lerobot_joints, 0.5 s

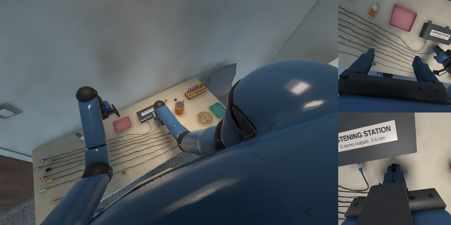R joints 6 15 63 1 -66 -2, 559 -262 34, 21 -1 -98, -7 -100 0, 8. L joints -20 31 85 1 -114 -159, 578 31 287, 4 -4 -100, 0 -100 4, 94. Torso joints 788. Base. Camera 87 -39 940, 44 -30 -85, -57 -82 0
{"right_j1.pos": 5.8, "right_j2.pos": 15.2, "right_j3.pos": 63.4, "right_j4.pos": 0.5, "right_j5.pos": -66.4, "right_j6.pos": -2.0, "right_grip.pos": 8, "left_j1.pos": -19.7, "left_j2.pos": 31.2, "left_j3.pos": 85.4, "left_j4.pos": 1.5, "left_j5.pos": -113.7, "left_j6.pos": -159.4, "left_grip.pos": 100, "t1.pos": 788.5, "forward.pos": 0.0, "left.pos": 0.0, "turn_left.pos": 0.0}

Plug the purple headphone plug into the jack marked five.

{"right_j1.pos": 5.7, "right_j2.pos": 16.8, "right_j3.pos": 61.1, "right_j4.pos": 0.5, "right_j5.pos": -65.7, "right_j6.pos": -1.9, "right_grip.pos": 0, "left_j1.pos": -19.7, "left_j2.pos": 31.2, "left_j3.pos": 85.4, "left_j4.pos": 1.4, "left_j5.pos": -113.7, "left_j6.pos": -159.4, "left_grip.pos": 100, "t1.pos": 788.5, "forward.pos": 0.0, "left.pos": 0.0, "turn_left.pos": 0.0}
